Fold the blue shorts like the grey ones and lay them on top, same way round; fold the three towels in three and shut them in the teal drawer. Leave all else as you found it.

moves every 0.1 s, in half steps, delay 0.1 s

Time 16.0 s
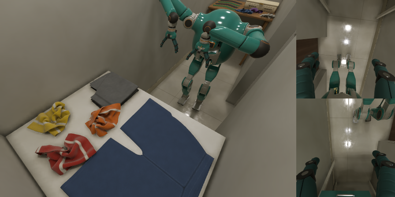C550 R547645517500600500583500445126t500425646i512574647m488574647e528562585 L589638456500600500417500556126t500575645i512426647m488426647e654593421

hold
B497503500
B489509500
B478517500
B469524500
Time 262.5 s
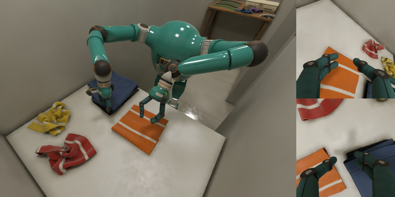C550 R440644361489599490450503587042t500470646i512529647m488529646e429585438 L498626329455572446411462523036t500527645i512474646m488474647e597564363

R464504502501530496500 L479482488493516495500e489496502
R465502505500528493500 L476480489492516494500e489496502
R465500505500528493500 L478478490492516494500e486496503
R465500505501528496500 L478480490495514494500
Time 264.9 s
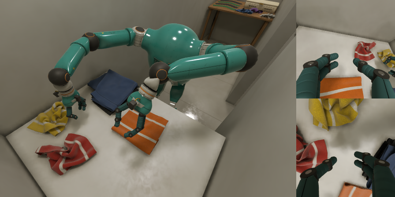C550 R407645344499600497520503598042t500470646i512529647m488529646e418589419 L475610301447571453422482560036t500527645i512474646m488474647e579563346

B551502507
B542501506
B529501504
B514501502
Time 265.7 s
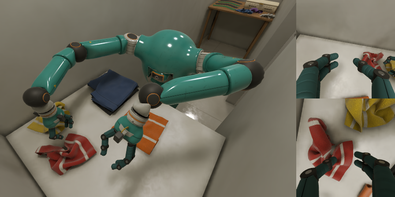C550 R401645324499600497518503598042t500470646i512529647m488529646e411589398 L470610282448571452421481558036t500527645i512474646m488474647e573563328

hold
hold
hold
R496516502503496499500t500505500i500496500m500496500
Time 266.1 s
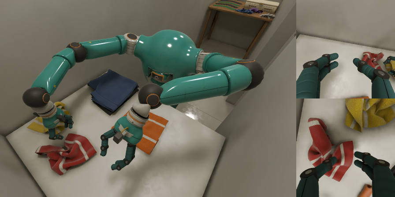C550 R401645323499600497518503598042t500470646i512529647m488529646e411589398 L470610281448571452421481558036t500527645i512474646m488474647e573563328

R492532502506492499500t500507498i500495499m500495499
R492540502506492499500t500503500i500497500m500497500
R494542501506492499500t500507498i500495499m500495499
R496544499506492499500t500514496i500489497m500489497
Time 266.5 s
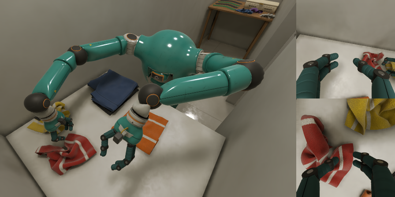C550 R399653324500600501512499599033t500475645i512525646m488525646e412593396 L470610281448571452421482558036t500527645i512474646m488474647e573563328

R497544498t500503500i500497500m500498500
R498542496t500494502i500503501m500503501
R498536499m500506502
R498520499
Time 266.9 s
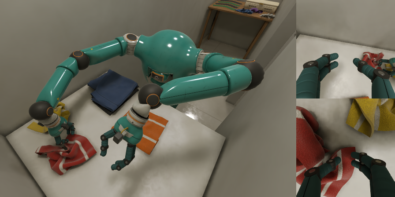C550 R399662323500600502510498599030t500476645i512523646m488523646e413598394 L470610281448571452421482558036t500527645i512474646m488474647e573563328

hold
hold
hold
R500502500
hold
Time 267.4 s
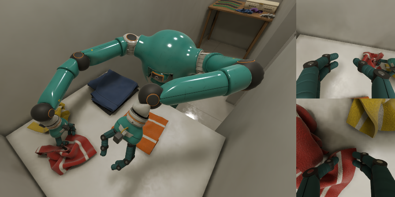C550 R399663323500600502510498599033t500474645i512524646m488524646e413599394 L470610281448571452421481558036t500527645i512474646m488474647e573563328

R500504500
hold
R500504500
hold
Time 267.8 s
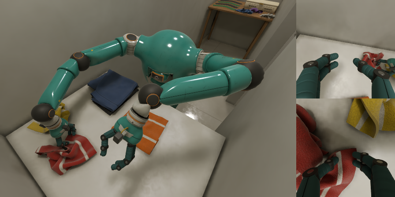C550 R399664323500600502510498599033t500474645i512524646m488524646e413599394 L470610281448571452421481558036t500527645i512474646m488474647e573563328

R502504501
hold
R500504500
hold
R500506500
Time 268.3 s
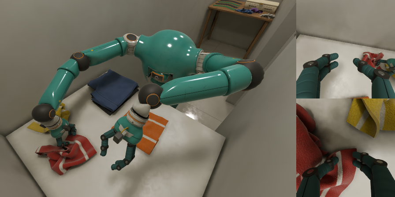C550 R399664323500600502510498599033t500474645i512524646m488524646e413599394 L470610281448571452421481558036t500527645i512474646m488474647e573563328

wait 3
Rt500505500i500496500m500496500
hold
Ri500496500m500496500
R500506500t500505500i500496500m500496500
Ri500496500m500496500
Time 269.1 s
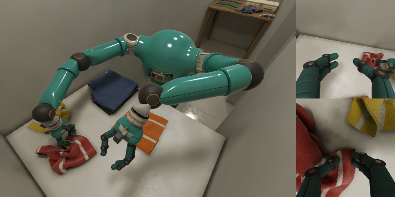C550 R399664323500600502510498599024t500479645i512520646m488521646e413599394 L470610281448571452421481558036t500527645i512474646m488474647e573563328

Rt500505500i500496500m500496500
Rt500505500i500496500m500496500
Ri500496500m500496500
Rt500505500i500496500
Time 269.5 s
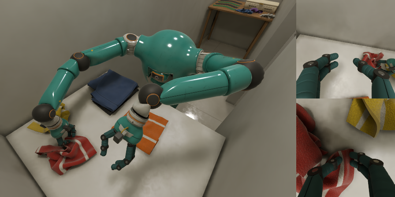C550 R399664323500600502510498599015t500485645i512516646m488516646e413599394 L470610281448571452421481558036t500527645i512474646m488474647e573563328

Rt500504500i500496500m500496500
Rt500504500i500496500
Rt500504500i500496500m500496500
Rt500504500i500496500
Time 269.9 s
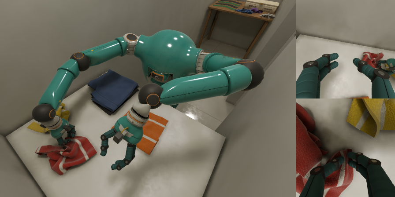C550 R399664323500600502510498599005t500490645i512511646m488512646e413599394 L470610281448571452421481558036t500527645i512474646m488474647e573563328

Rt500504500i500496500m500497500
Rt500505500i500496501m500496501
Ri500495500
Rt500501499i500494500m500495500
Ri500493499m500493499
Rt500508497i500495498m500495498
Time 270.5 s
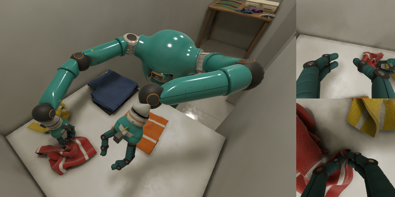C550 R399664323500600502510498599003t500489646i512508648m488509647e413599394 L470610281448571452421481558036t500527645i512474646m488474647e573563328

Rt500519491i500488494m500488494
R498506499t500529484i500481489m500481490
Rt500531481i500477487m500478488
Ri500478488m500478489
hold
R499506502
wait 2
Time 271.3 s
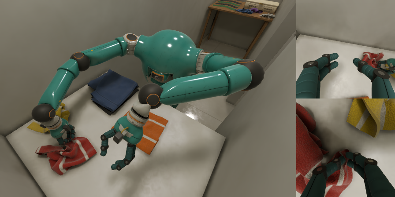C550 R399664323500600502510498599000t500491646i512508647m488509647e413599394 L470610281448571452421481558036t500527645i512474646m488474647e573563328

R499508502
hold
R499506502
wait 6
R499508502
hold
hold
R499506502
hold
hold
hold
hold
R500484500 L499500504
R500460500 L500500510
R501444498497502501500 L504500515499500502500
R505440496496502502500 L504500519496502502500
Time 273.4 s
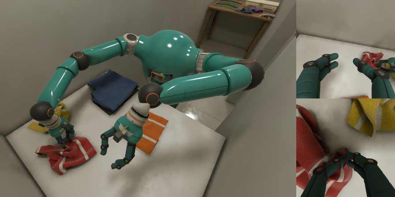C550 R399659323500600502510498599000t500492646i512508646m488509647e413596395 L470610283448571452421481558036t500527645i512474646m488474647e574563328

R509434494495504504500 L504500527492502504500
R512434493492508504500 L505502532489502505500
R516432494491510503500 L505504539488502507500
R517428492489508505500 L504504547488504507500
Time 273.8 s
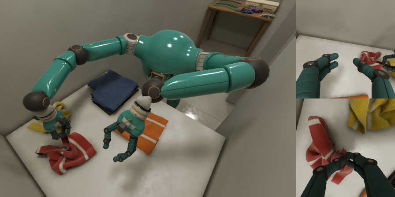C550 R401644322497600497515504599000t500492646i512507646m488509646e412588397 L471610289445566448422483561036t500527645i512474646m488474647e577561329

R518428491489508505500 L505504549488504507500
R521426490489510505500 L504506551487504508500
R517424492489510505500 L504506551487504508500e508496503
R516424494489510505500 L503506548487502508500e503496502
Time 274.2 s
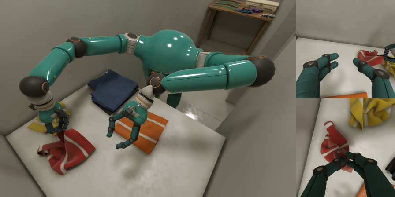C550 R405628320493599489521512597000t500492646i512507646m488509646e413580399 L471611300440557444425484565036t500527645i512474646m488474647e580560330

R514424497487508505500 L500504546488502507500
R513422499484506506500 L499506543488504504500
R511422502484508506500 L499504540488504504500
R514422505485508507500 L499504540488502504500
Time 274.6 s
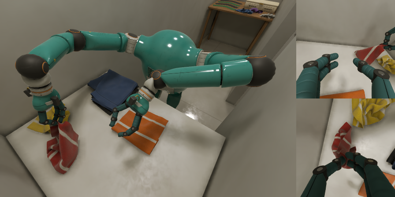C550 R408611319488597479526524594000t500492646i512507646m488509646e413572403 L472611310436549441428487568036t500527645i512474646m488474647e579561329

R514424507485508507500 L499506540488502504500
R512424508484508506500e504464522 L499506540488504504500
R513428509485506504500e504464522 L498506538488502504500e476498503
R515428510487506505500 L497506537488502504500
